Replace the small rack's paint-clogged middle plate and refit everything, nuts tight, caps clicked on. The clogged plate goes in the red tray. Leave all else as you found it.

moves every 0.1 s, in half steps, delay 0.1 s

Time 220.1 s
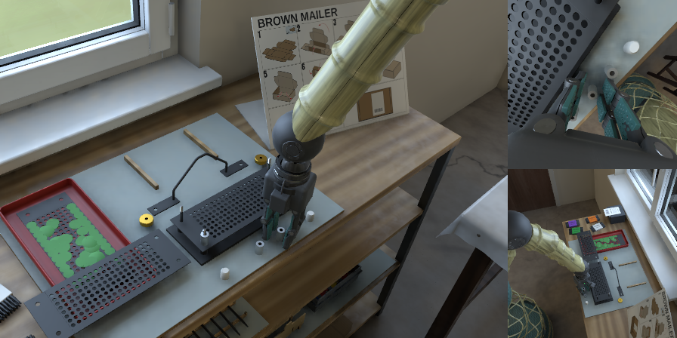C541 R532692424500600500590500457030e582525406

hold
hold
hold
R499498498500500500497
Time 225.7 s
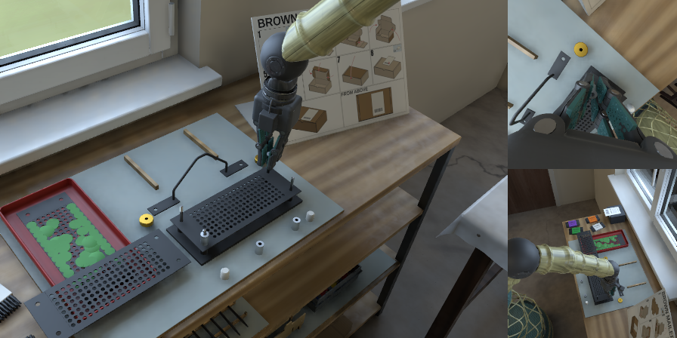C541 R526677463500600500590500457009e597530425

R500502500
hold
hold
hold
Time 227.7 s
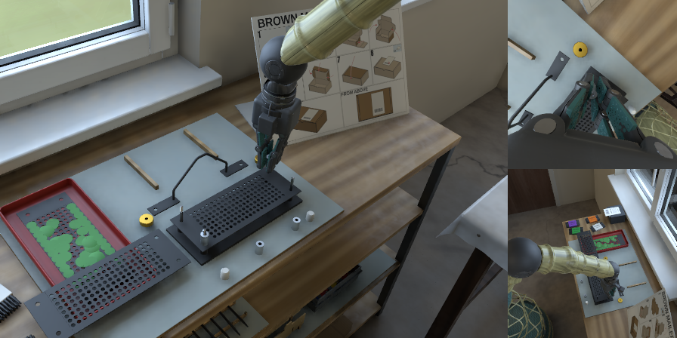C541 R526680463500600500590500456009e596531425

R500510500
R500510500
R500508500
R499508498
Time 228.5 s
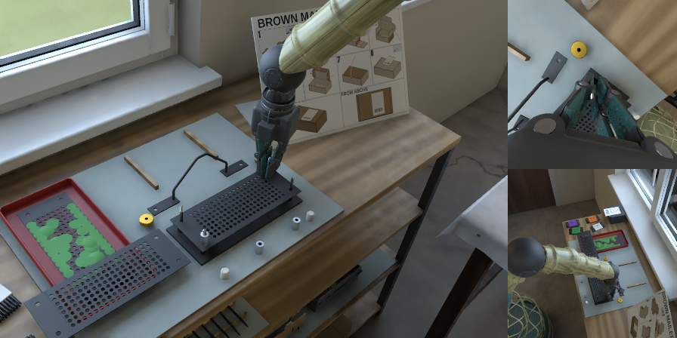C541 R526684463500600500590500456009e594533426

hold
R500498500500500500521
hold
hold
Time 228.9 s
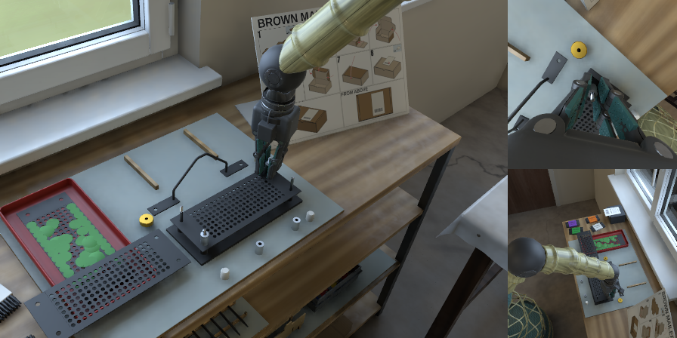C541 R526684463500600500590500456025e594533426

R499500498
hold
hold
R500482500
R500460500e526484493
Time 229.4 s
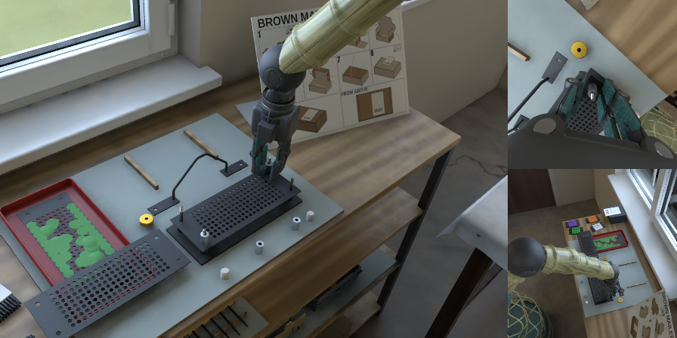C541 R526683463500600500590500456030e594533426

R501436497
R503428494
R513450470
R525480441
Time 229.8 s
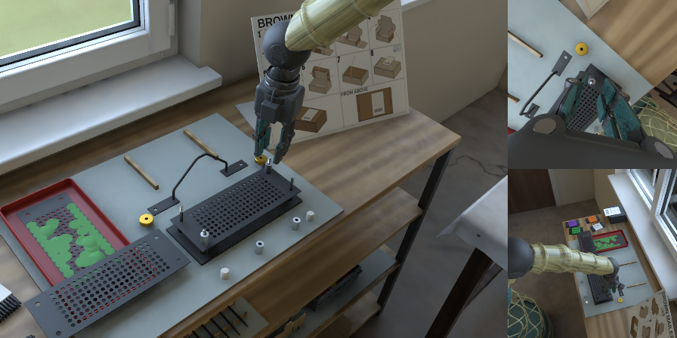C541 R526670462500600501590500456030e600527422

R531500424e517472464
R535508417
R537518418
R535526422
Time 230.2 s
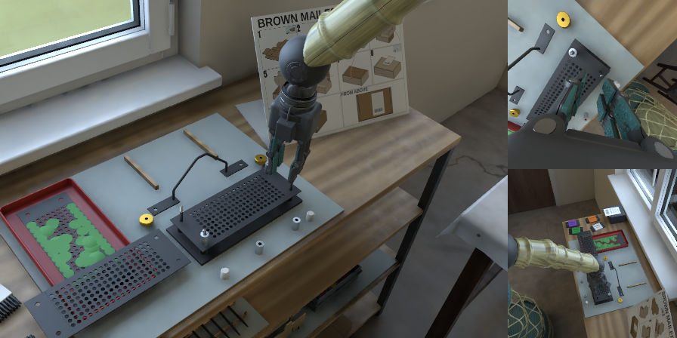C541 R533670445500600501590500456030e604521413

R528534435
R522540449
R513540470e477508503
R506532485
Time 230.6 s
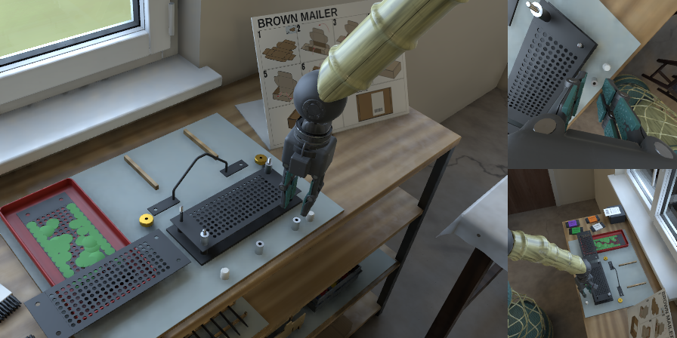C541 R539678432500600501590500457030e600518407

R503518494
hold
R500500500
hold
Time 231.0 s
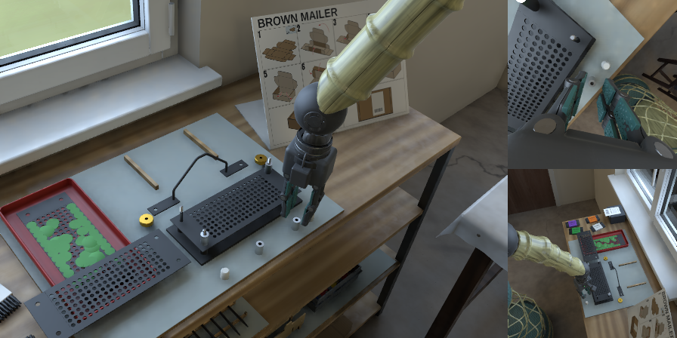C541 R540682431500600500590500456030e597520408

R498500501
hold
hold
hold
R498498501
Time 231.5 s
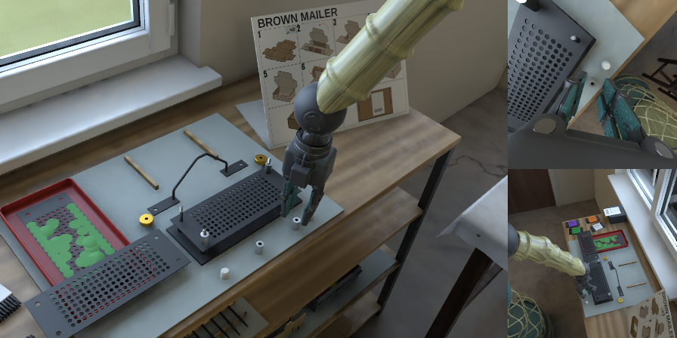C541 R540682431500600500590500457030e597520408

hold
hold
hold
R500516500
R501532502
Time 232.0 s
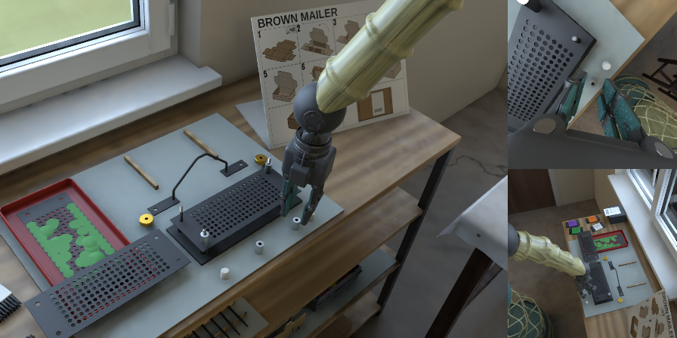C541 R539681431500600500590500457030e597520408

R501540502
R500540500
R502528499
R500516500
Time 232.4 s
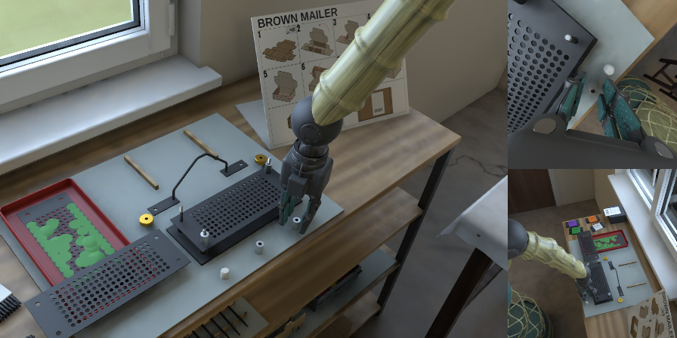C541 R540689432500600500590500457030e590524411

hold
hold
hold
hold
R499500498
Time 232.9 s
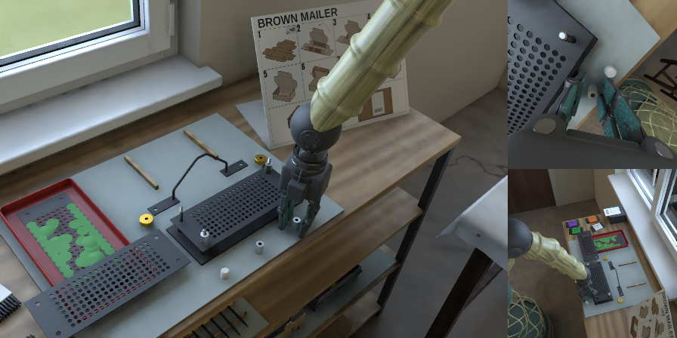C541 R540692432500600500590500457030e588525411

R501500497
hold
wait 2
R500500500500500500477
hold
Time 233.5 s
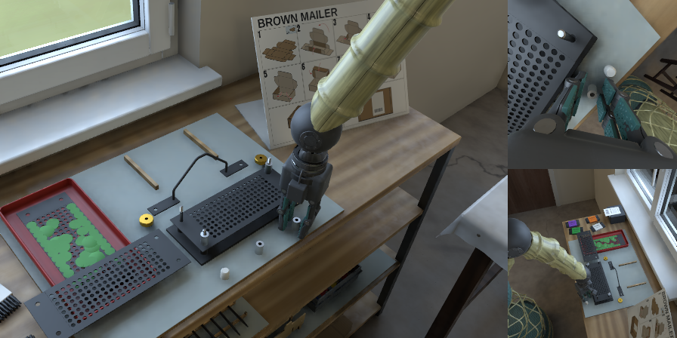C541 R540692431500600500590500457030e588525411

hold
hold
hold
R500500500500500500497
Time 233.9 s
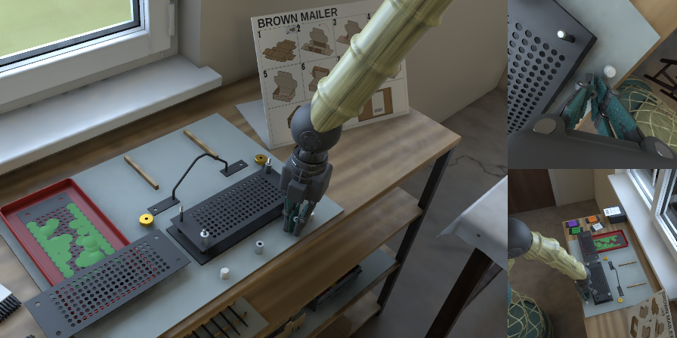C541 R540692431500600500590500457009e588525411

hold
hold
R499488498
R499474498
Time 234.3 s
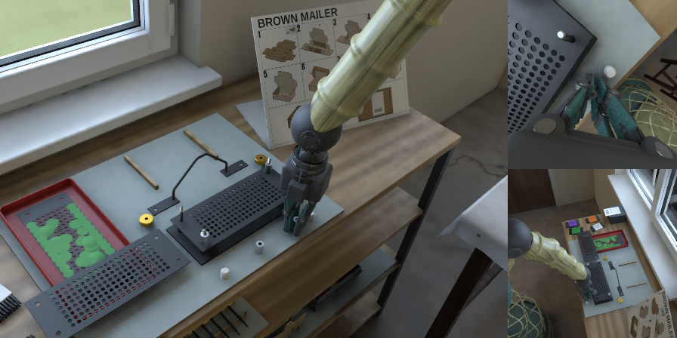C541 R540692432500600500590500457008e588525411

R500460500e537482493
R499450507
R498438526
R494430544
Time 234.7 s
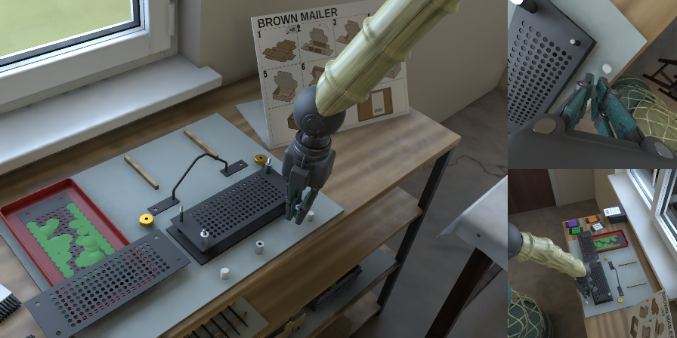C541 R540682433500600500590500457008e595521410

R492442561
R491466571e535510535
R490496562e514518538
R494512544e496518527
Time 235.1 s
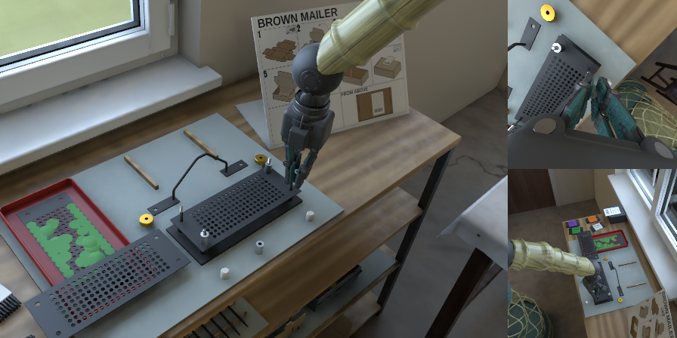C541 R538672447500600500590500456008e607519413

R497510520e493510513
Re495502503
hold
hold
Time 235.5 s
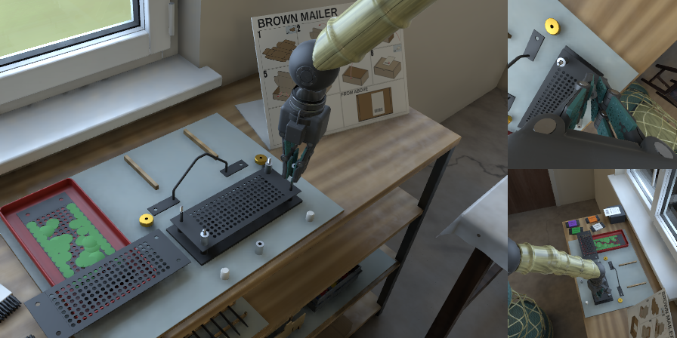C541 R537674451500600500590500456008e606522417

hold
R499504498
R498508496
R499510498
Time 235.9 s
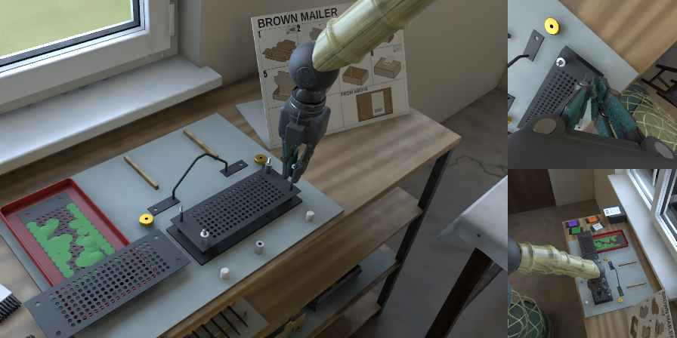C541 R537674450500600500590500456008e606522417

R500508500
R502508499
R499510498
R499510498
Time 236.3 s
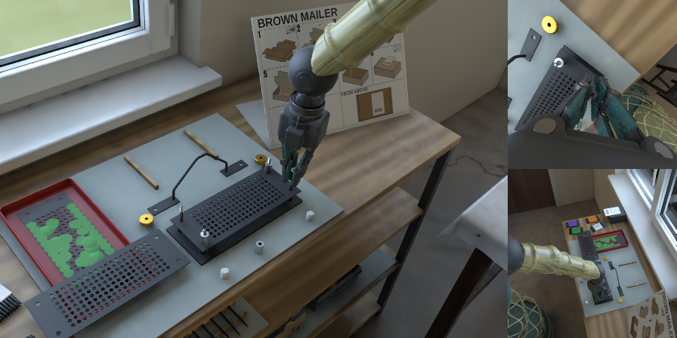C541 R538676450500600500590500456008e604523417

R500510500
R500510500
R500510500
R499508498
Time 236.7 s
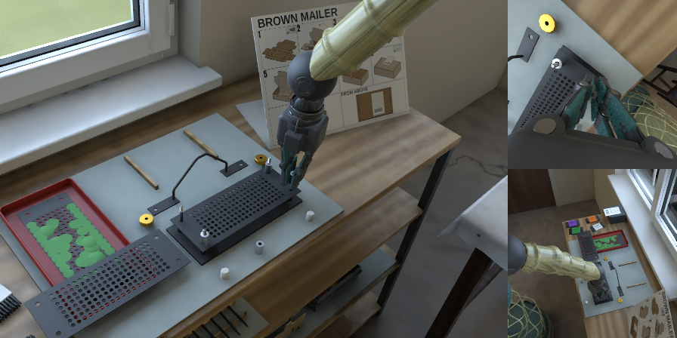C541 R537679450500600500590500456008e602524418

R499508498
R500508500
R500510500
R500510500
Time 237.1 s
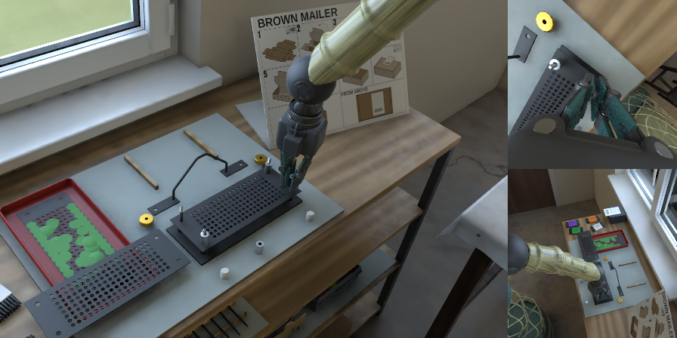C541 R537681450500600500590500456008e601525419

R499510498
R499510498
R500508500
R500504500
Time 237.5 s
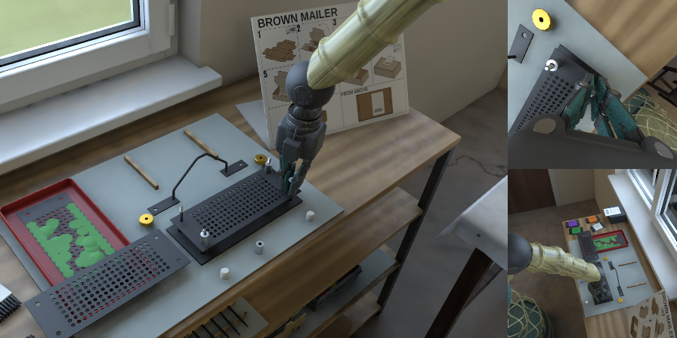C541 R537683450500600500590500456008e599526420

hold
hold
R499500498500500500522
hold
hold
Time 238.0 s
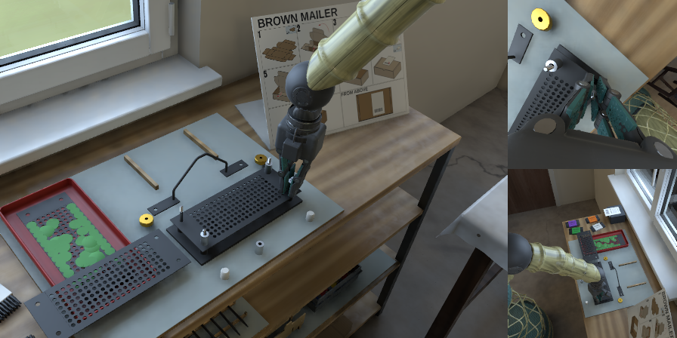C541 R537684450500600500590500456013e599526420

hold
hold
hold
R502484499
R502468499
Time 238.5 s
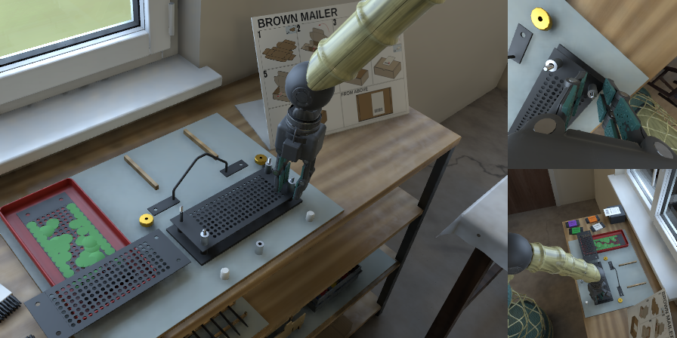C541 R537683450500600500590500457030e599526420

R502450499e536480487
R496442493
R486456469
R474476439
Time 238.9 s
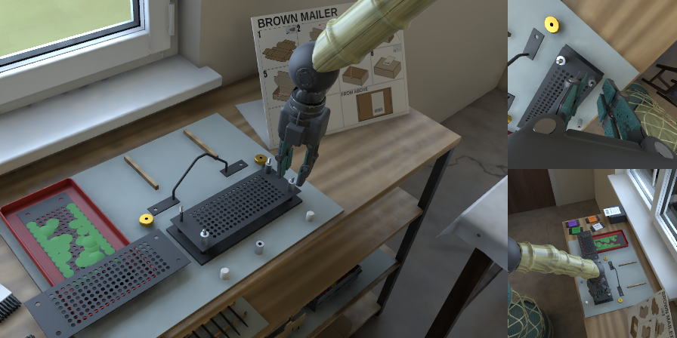C541 R537673449500600500590500456030e605522416

R465494419e470484457
R460502410e463488457
R460510410e454492457
R462518414e449498457
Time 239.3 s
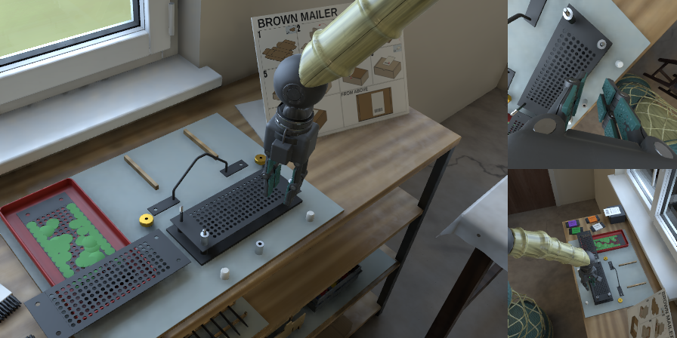C541 R529672431500600500590500456030e599518406

R467528422e447504465
R472536436e446510477
R480536459
R490532478
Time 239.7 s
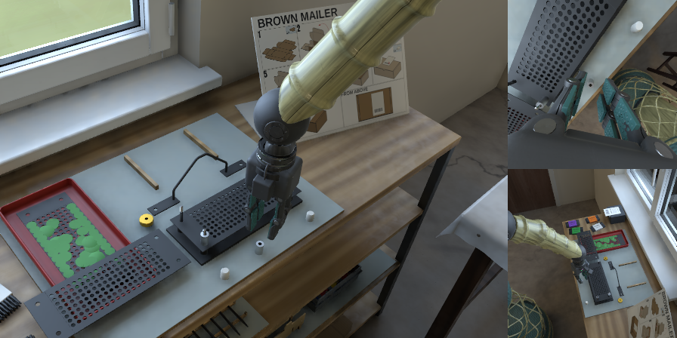C541 R522678416501600500590500456030e587518398

R498520492
hold
hold
hold
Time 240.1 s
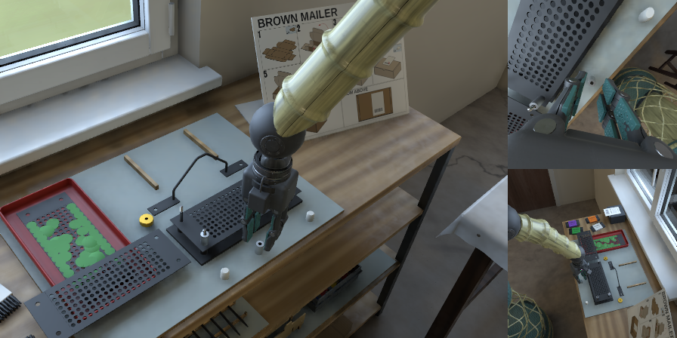C541 R522681414500600500590500456030e582520397

R499514503
R499530503
R499540503
R500540500
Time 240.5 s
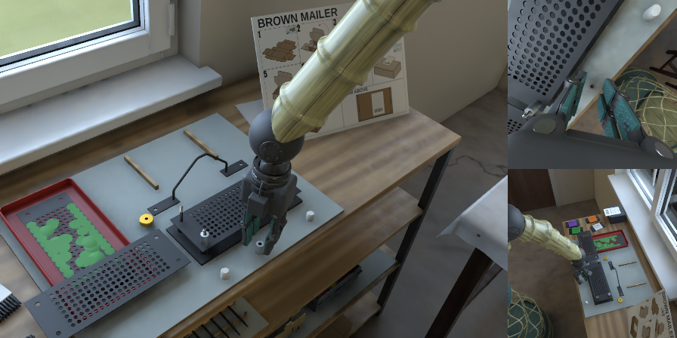C541 R522686415500600500590500456030e580522399

R499528498
R500514500
hold
hold
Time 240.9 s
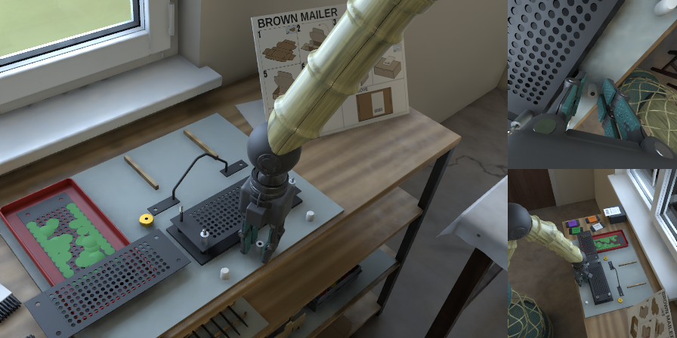C541 R522691415500600500590500456030e575525400

hold
R499500498500500500477
hold
hold
hold
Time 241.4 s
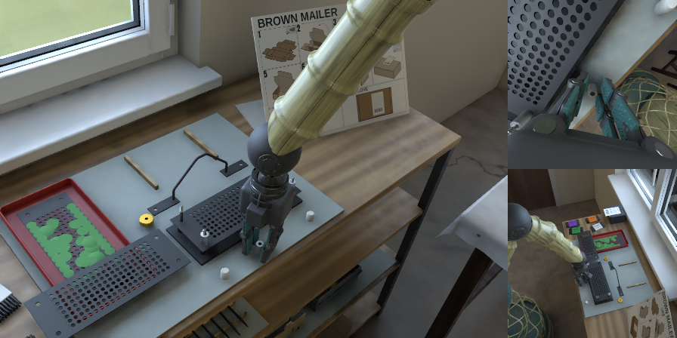C541 R522691415500600500590500456014e574526400

R500500500500500500497
hold
hold
hold
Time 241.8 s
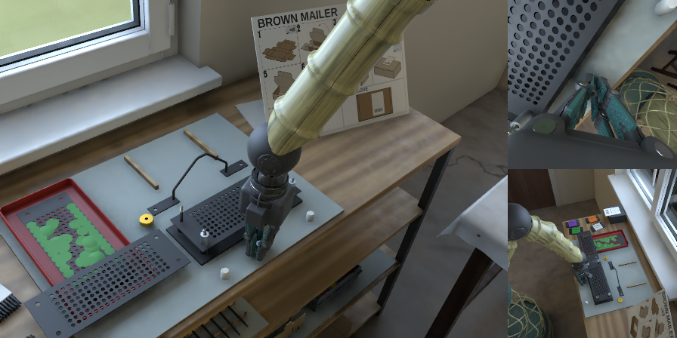C541 R522691415500600500590500456008e574526400

R500488500
R500474500
R495460498e529482495
R483452502e532482496
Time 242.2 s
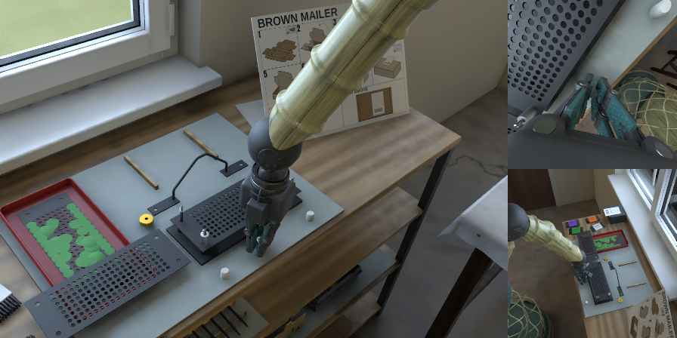C541 R522688415500600500590500456008e576524399

R456446510e521488497
R427444517e504498500
R407454521e482510505
R399468523e465522507
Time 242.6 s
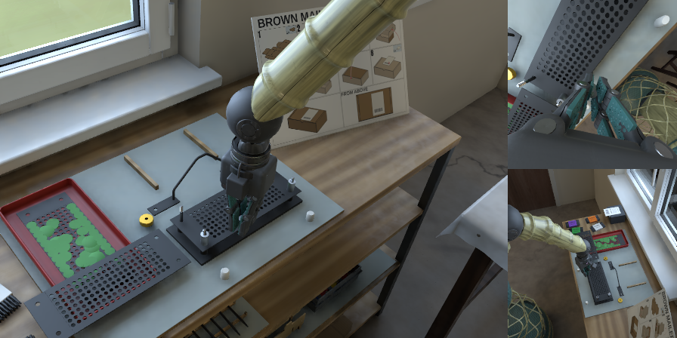C541 R510676417500600500590500456008e581521399

R401480522e457528510
R409488520e456530510
R429494516
R449498512
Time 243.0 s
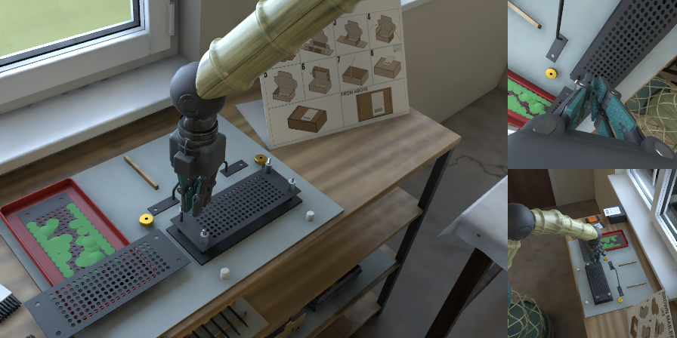C541 R489672422501600500590499456008e572527401

R475498504
R494498501
hold
hold
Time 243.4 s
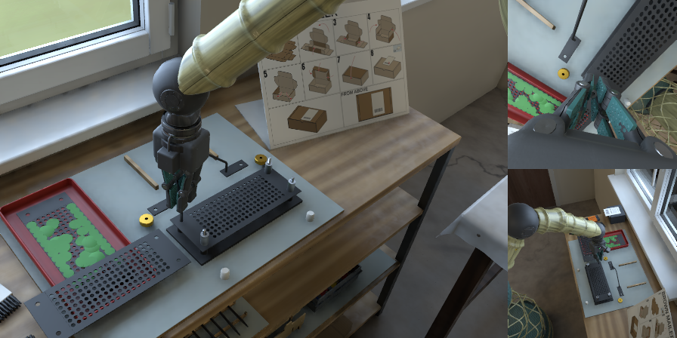C541 R484672423500600500590500456008e568530401

R500502500
R499504503
R500508504
R499510503
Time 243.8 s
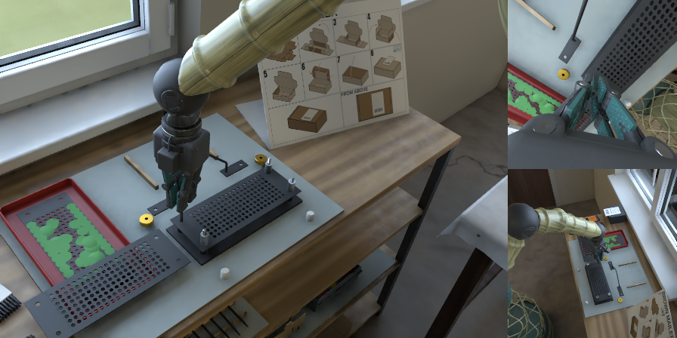C541 R484672424500600500590500456008e568530401

R498510501
R500510500
R500510500
R500510500
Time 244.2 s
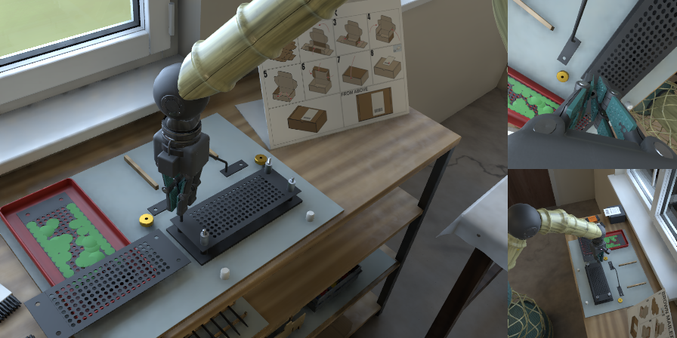C541 R484675424500600500590500456008e567531402

R499510498
R499510498
R500510500
R500510500
